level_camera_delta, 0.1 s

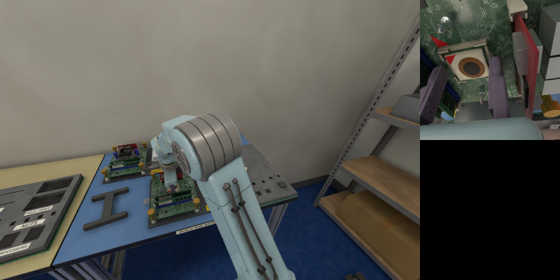R -161 498 457, 0 100 0, -27 0 96, 50. Camera 528, 0 53 85, 100 0 0

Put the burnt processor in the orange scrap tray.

R500503498500500500500
